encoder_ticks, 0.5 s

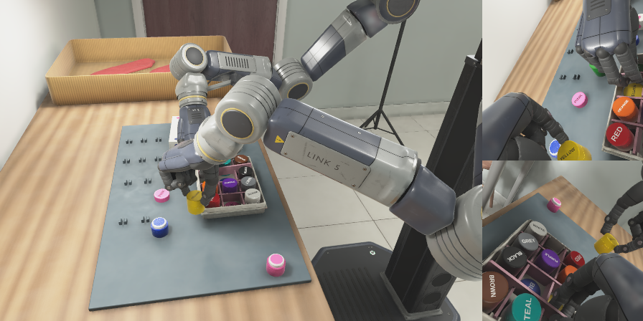R joints 4 49 -26 59 64 -89 -68, 544 5 37, -2 15 -99, -3 99 15, 0, tips 15 40 124, 24 53 125, 5 53 126, -10 43 56, -22 41 51. L joints 43 68 -71 82 73 -67 -13, 578 151 95, 0 0 -100, -71 70 0, 15, tips 16 -26 124, 16 -67 125, 7 -45 62, -10 -43 56, -22 -42 51. Torso joints 519. Base. Camera 591 648 513, -15 -80 -57, -99 17 3
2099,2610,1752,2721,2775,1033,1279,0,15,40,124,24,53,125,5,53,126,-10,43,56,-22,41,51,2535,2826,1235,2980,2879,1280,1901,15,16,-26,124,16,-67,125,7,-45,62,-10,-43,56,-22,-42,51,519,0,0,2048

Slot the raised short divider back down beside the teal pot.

2099,2610,1752,2722,2774,1034,1278,12,15,33,124,24,60,125,5,61,126,-10,41,59,-22,40,54,2535,2826,1235,2980,2879,1280,1901,0,17,-37,122,17,-56,123,7,-45,63,-10,-44,55,-22,-42,51,519,0,0,2048
